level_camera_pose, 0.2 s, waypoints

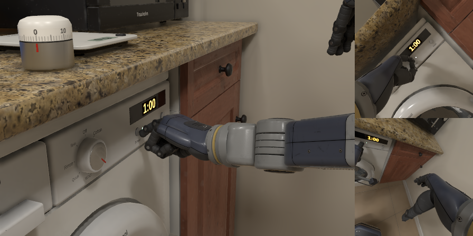R 293 95 642, 0 100 0, -38 0 93, 96, tips 15 -12 123, 21 106 124, 4 106 125, -13 107 122, -28 104 102. L -38 280 641, -59 74 32, 54 66 -53, 0, tips 32 -78 95, 29 -107 122, 5 -40 64, -10 -37 59, -22 -38 54. Camera 1003, 0 30 95, 100 1 0
R573524410500600500462500593096t500500500i500500500m500500500r500500500l500500500 L491570410441574532554566447000t500500500i500500500m500500500r500500500l500500500

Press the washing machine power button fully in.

L490570410440574531555566448000i499491497r500499500l501501500
